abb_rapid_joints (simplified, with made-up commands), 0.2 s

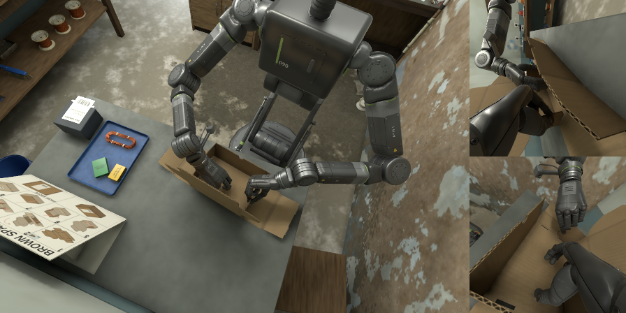R joints 53 25 -51 84 78 -75 -47, 485 -52 17, 1 1 -100, 3 100 1, 61, tips 16 8 124, 25 85 125, 6 83 125, -10 40 65, -21 39 59. L joints 39 43 -53 114 43 -43 -44, 493 94 43, 71 0 -71, -2 100 -2, 0, tips 14 -40 124, 17 -52 125, 6 -45 63, -10 -43 56, -22 -42 51. Torso joints 273. Base. Camera 724 132 900, -37 -19 -91, -53 85 4
T_ROB_R: MoveAbsJ [52.5,25.1,-51.2,84.0,77.8,-74.9,-46.9], v10, fine, tool0;
T_ROB_R: g_MoveTo 60.7;
T_ROB_R: Set_thumb [15.6,8.0,123.9];
T_ROB_R: Set_index [24.6,84.8,125.2];
T_ROB_R: Set_middle [6.2,82.7,124.6];
T_ROB_R: Set_ring [-10.1,40.4,64.9];
T_ROB_R: Set_little [-21.4,39.1,59.0];
T_ROB_L: MoveAbsJ [38.8,43.4,-53.4,114.2,42.6,-43.1,-44.2], v10, fine, tool0;
T_ROB_L: g_MoveTo 0.0;
T_ROB_L: Set_thumb [14.1,-40.1,123.5];
T_ROB_L: Set_index [16.8,-51.6,125.2];
T_ROB_L: Set_middle [6.3,-45.2,62.9];
T_ROB_L: Set_ring [-9.9,-43.4,55.7];
T_ROB_L: Set_little [-21.8,-41.6,51.1];
Set_torso [273.5];
Set_base [0.0,0.0,0.0];

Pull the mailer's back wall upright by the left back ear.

T_ROB_R: MoveAbsJ [51.9,25.3,-51.4,83.8,77.6,-74.6,-47.3], v50, fine, tool0;
T_ROB_R: g_MoveTo 58.3;
T_ROB_R: Set_thumb [14.9,10.4,124.3];
T_ROB_R: Set_index [23.9,83.9,125.5];
T_ROB_R: Set_middle [6.1,82.8,125.4];
T_ROB_R: Set_little [-20.9,39.2,58.6];
T_ROB_L: MoveAbsJ [38.9,43.2,-53.6,114.2,42.8,-43.5,-44.1], v20, fine, tool0;
T_ROB_L: Set_thumb [22.6,-68.2,109.5];
T_ROB_L: Set_index [22.1,-23.9,109.9];
T_ROB_L: Set_middle [6.3,-45.3,62.9];
T_ROB_L: Set_ring [-10.0,-43.7,55.4];
T_ROB_L: Set_little [-21.4,-41.6,51.1];
Set_base [0.1,0.0,0.0];
